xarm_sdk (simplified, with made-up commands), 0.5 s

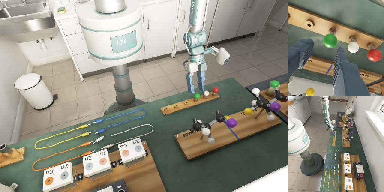R 527 237 88, 46 -3 -89, 10 99 2, 44. Base. Camera 914 -285 683, -61 31 -73, 49 87 -4
arm.set_servo_cartesian([527.2, 237.1, 88.4, 178.6, 27.1, 173.6])
arm.set_gripper_position(413)
base.move(0.0, 0.0, 0.0)

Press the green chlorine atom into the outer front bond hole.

arm.set_servo_cartesian([518.6, 242.6, 74.6, 180.5, 29.5, 170.3])
base.move(-0.1, 0.0, 0.0)
